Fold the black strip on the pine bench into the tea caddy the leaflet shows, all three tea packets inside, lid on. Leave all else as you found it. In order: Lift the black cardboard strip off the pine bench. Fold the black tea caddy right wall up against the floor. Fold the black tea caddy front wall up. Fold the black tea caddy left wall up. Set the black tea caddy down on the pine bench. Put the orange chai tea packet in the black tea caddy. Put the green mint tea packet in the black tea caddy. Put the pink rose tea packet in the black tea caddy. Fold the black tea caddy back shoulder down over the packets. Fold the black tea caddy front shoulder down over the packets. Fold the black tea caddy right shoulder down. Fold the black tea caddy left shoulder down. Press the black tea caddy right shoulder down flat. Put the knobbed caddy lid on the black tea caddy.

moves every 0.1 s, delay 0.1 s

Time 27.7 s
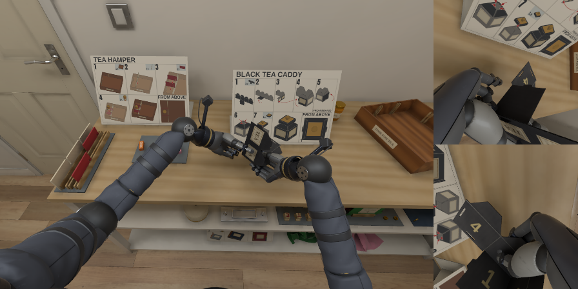C547 R536627357435517574525597500000t516543623i520555626m503551625r487547621l472549610e575630252 L527622357591520465490425434073t516512623i516391622m506456573r490459564l478460558e432615293

L499491504484503509500l500500501
L501481507491502505500
L503473510497501502500r500500501
L508476513
L514483516
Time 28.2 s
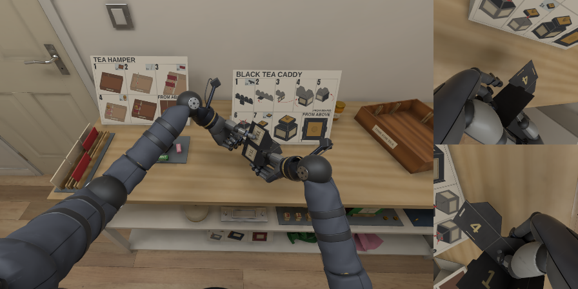C547 R536627357435517574525597500000t515543623i520554626m503551625r487547621l472549610e575630252 L527613360588521457497413451072t514513623i515394623m506456574r490459566l479460559e437605305

L518496517t501499500
L518507517
L515517516
L511521512t501500500
L509520504
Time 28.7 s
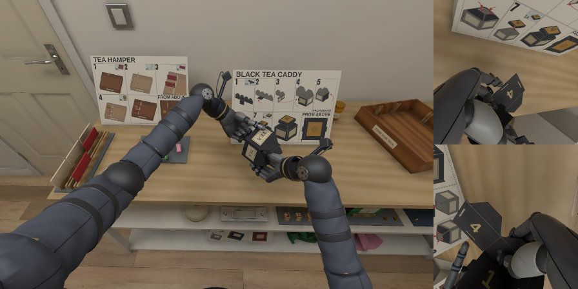C547 R536627357435517574525597500000t515543623i520554626m503551625r487547621l472549610e575630252 L536615369588521456496413451072t515512623i515394623m506456574r490459566l479460559e448599311

L509516497
L509510493
L507504492
L504501495
Rt495528485r501498499
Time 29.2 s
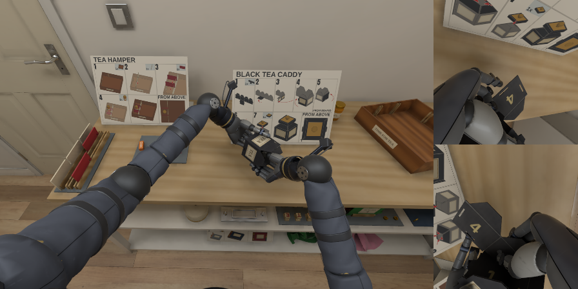C547 R536627357435517574525597500000t515543623i520554626m503551625r487547621l472549610e575630252 L540621368588521457496413451072t516512623i515394623m506456574r490459566l479460559e451601309

Lt499500500
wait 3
Lt500499500
hold
Lt500499500
Lt500499500
Lt500498500
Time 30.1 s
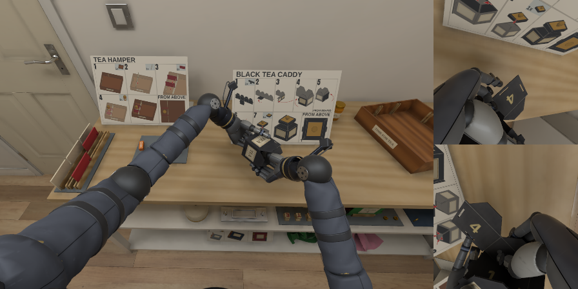C547 R536627357435517574525597500000t515543623i520554626m503551625r488548621l472549610e575630252 L540621368588521457497413451072t515512622i515394623m506456574r490459566l479460559e451601309

L500499499500500499500t500492503i500512502
L498498498501500497500t500493502i500518502
L495497497502501495500i500516501
L495496496502502494500t499498500i500512500
L496495497502501493500i500512500
L497495497502501493500i500512500
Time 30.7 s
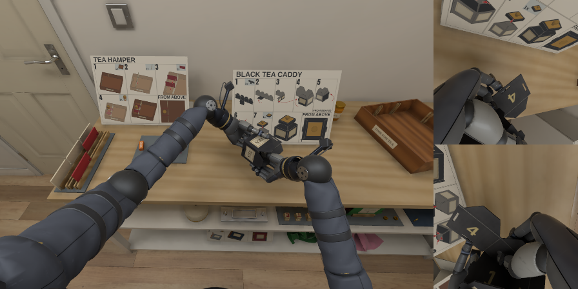C547 R536627357434517574526597500000t514542623i520554625m503551625r488549622l472549610e575630252 L539620366588517456490415449056t516506624i515413625m506456574r490459566l479460559e449603308

L498495497502501494500t499494501i500502500
L499496498t500488502i501504500m500500497r500500497l500500498
L499498498501501499500t500483502i501508499
L500498498m500500497l501500497
L500499499t500487499i501511498m500500497r500500497
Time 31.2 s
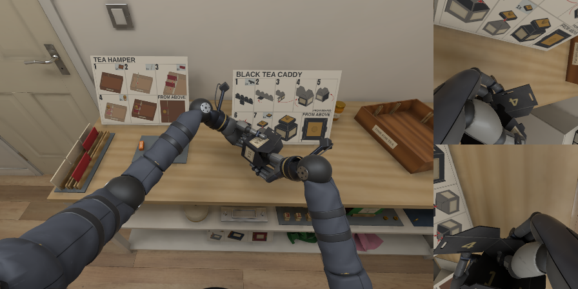C547 R536627357435517574526597500000t514542623i520553625m503551625r487549622l472550610e575630252 L538618365589511455483417446043t515497626i516422625m506456572r490459564l478460558e448606306

L499499499t499488499i500508499m500500497l501499498
L499499499500501500500t499488498i500507499m500500497r500500497l500500498
L500499499500504498500t499487498i500507499m500500497r500500497l500500498
L502499500500507497500t500486498i501509499m500500497l500500498
L502500501501509497500t499485498i501510498m500500497r499499497l500499498
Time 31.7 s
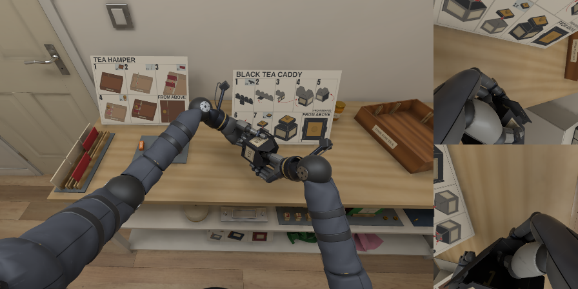C547 R536628357435517574526597500000t514543623i520554625m503551625r488548622l472550610e575630252 L538616364588510453480418447026t517486625i516435624m506456567r491460560l479460555e448605306

L502500502501509498500t499485498i501509498m500500497l500499498
L501499502501509498500t498485497i500507498m500499498l500499498
L501498501501509497500t498485497i500506499r500499498
L501499500501509497500t498487498i500505500m500499499l500499499
Rt495527486i499474486m502492496 L502499500501509497500t498487498i501505500r500499499
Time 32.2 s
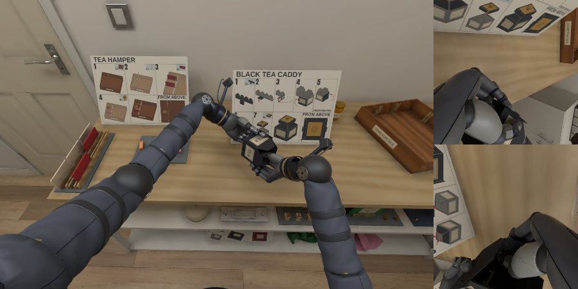C547 R536628357435517574525597500000t514543623i520554625m503551625r488548622l472550610e575630252 L538615365579506439467420450013t518478624i517445622m507456563r490459557l478459552e454599310

L502500500501509497500t498489498i501506499r500499499
L501499500501508498500t498488498i501507498
Rm500494497 L500499499t498487497i501508498
L499499499
L497500498t499489497i501506498
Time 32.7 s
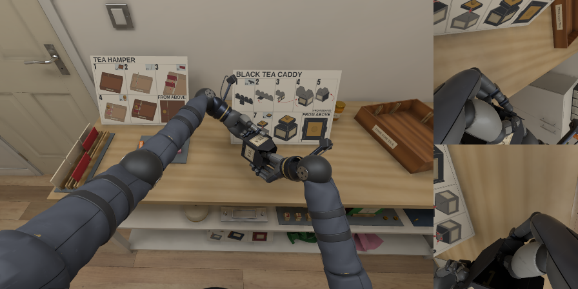C547 R535628357435517574525597500000t514542623i520554625m505551625r488548622l472550610e575630252 L539613364570504429457422454003t518471624i517451622m507455562r490457556l478458551e459592314

L497500498t499489498i501506498
Li501506498
L499501499i501507498
Rt497528486 L499500499t500490497
Li501507497
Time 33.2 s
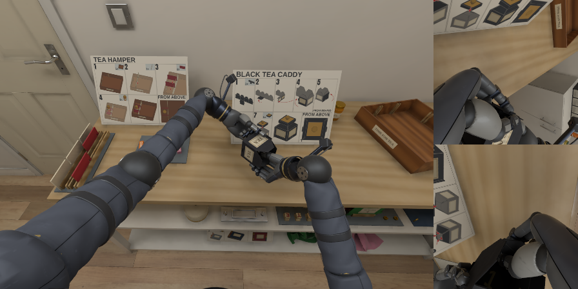C547 R535628357434517574525597500000t514542623i520553625m505552625r488549622l472550610e575630252 L538612364570504429457422454001t517469624i518452623m507455562r490457556l478458551e458593314

L499501499
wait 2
L500500500500500500500
hold
Lt503490497i501506497
hold
Lt502492498i501505498
Lt500497499i500502499
Rt498528486 L500501499t500501500i500499500
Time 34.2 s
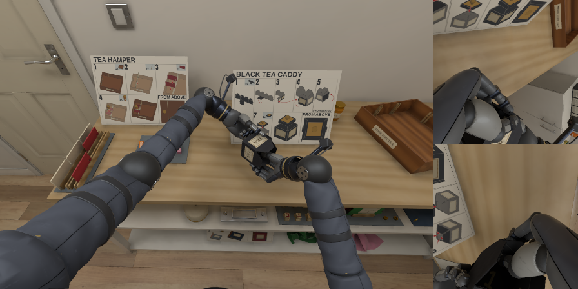C547 R536627357435517574525597500000t514542624i520553625m505552625r487549622l472550610e575630252 L538612364570504429457422454001t516469624i517452623m507455563r490457556l478458551e458593314

Lt500502500i500498500
Lt500503500i500496500
L499501500t500504500i499495501
Lt500512500i498479501m500501505r500500503l501502503
Lt499512500i498479502r500501503l500501503
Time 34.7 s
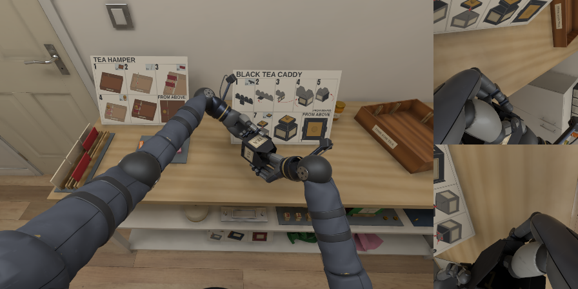C547 R536627357435517574525597500000t514542624i520553625m505552625r487549622l472550610e575630252 L538612364570504429457422454007t516474624i517448623m507455563r490457556l478458551e458593314

Lt499508500i499485501m500501508r500502507l501502505
Lt499499501r500501504l500501503
Lt500495500i500499500m499499506
Rt499528485i499476487r501495497 Lt500495500m499500505r500500502l500500502
L501499500t500497500m499499506
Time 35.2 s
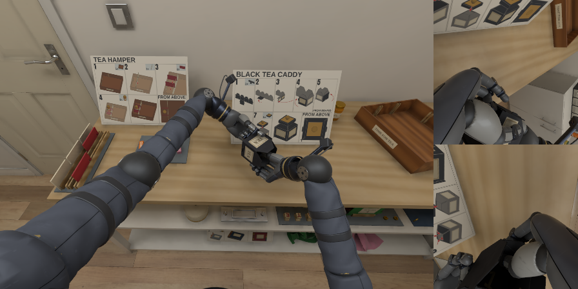C547 R536627357435517574525597500000t514542624i520553625m505552625r487549622l472550610e575630252 L538613364570504429457422454024t515482624i515428625m506456571r490459562l478460556e458593314

L501498500m500500505r500500502
L501497501r500500502l500500502
L501493502r500500502
L500488503500499500500
L497481505500495500500l501501501
